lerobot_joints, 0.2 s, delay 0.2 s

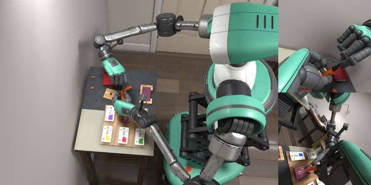R joints 77 23 -62 61 124 -97 -103, 506 -22 858, -16 43 -89, -69 59 41, 0, tips 18 36 106, 19 53 109, 6 44 63, -10 42 56, -22 42 51. L joints 28 44 -45 121 18 -31 99, 498 1 822, 15 -87 -46, -98 -18 0, 10, tips 17 -31 126, 24 -58 126, 5 -56 125, -10 -43 57, -21 -39 54. Torso joints 181. Base. Camera 381 687 1988, 3 -52 -85, -99 -11 4
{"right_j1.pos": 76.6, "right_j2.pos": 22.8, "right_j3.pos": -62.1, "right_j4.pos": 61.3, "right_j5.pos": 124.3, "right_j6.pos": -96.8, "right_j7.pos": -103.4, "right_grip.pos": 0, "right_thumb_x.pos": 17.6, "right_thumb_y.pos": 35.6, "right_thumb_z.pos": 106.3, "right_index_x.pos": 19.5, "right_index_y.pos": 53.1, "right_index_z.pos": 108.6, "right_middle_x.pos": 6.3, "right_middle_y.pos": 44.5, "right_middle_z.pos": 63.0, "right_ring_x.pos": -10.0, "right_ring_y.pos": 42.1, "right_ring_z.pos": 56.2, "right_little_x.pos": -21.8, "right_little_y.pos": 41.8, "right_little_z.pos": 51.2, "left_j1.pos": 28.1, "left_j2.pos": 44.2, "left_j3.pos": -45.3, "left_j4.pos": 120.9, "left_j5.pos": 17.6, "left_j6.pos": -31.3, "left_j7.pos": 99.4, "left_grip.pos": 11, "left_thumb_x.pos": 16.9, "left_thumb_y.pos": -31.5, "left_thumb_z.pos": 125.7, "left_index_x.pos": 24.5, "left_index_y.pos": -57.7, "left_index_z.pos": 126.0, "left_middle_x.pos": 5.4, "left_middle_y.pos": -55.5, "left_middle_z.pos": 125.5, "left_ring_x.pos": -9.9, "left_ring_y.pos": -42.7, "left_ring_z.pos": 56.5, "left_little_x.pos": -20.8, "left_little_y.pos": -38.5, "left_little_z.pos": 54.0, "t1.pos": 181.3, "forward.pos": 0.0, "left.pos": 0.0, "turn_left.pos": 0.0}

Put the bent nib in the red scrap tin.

{"right_j1.pos": 77.3, "right_j2.pos": 22.2, "right_j3.pos": -62.3, "right_j4.pos": 60.6, "right_j5.pos": 124.0, "right_j6.pos": -97.8, "right_j7.pos": -103.9, "right_grip.pos": 0, "right_thumb_x.pos": 18.5, "right_thumb_y.pos": 41.0, "right_thumb_z.pos": 103.2, "right_index_x.pos": 20.0, "right_index_y.pos": 48.1, "right_index_z.pos": 105.0, "right_middle_x.pos": 6.3, "right_middle_y.pos": 45.5, "right_middle_z.pos": 62.0, "right_ring_x.pos": -10.0, "right_ring_y.pos": 42.7, "right_ring_z.pos": 55.6, "right_little_x.pos": -21.1, "right_little_y.pos": 41.0, "right_little_z.pos": 51.8, "left_j1.pos": 27.9, "left_j2.pos": 44.3, "left_j3.pos": -45.4, "left_j4.pos": 120.7, "left_j5.pos": 17.6, "left_j6.pos": -31.1, "left_j7.pos": 99.3, "left_grip.pos": 0, "left_thumb_x.pos": 17.1, "left_thumb_y.pos": -55.7, "left_thumb_z.pos": 117.4, "left_index_x.pos": 21.3, "left_index_y.pos": -46.7, "left_index_z.pos": 122.0, "left_middle_x.pos": 5.0, "left_middle_y.pos": -44.3, "left_middle_z.pos": 119.0, "left_ring_x.pos": -10.1, "left_ring_y.pos": -42.1, "left_ring_z.pos": 56.5, "left_little_x.pos": -20.5, "left_little_y.pos": -39.2, "left_little_z.pos": 54.1, "t1.pos": 181.7, "forward.pos": 0.1, "left.pos": -0.1, "turn_left.pos": 0.0}
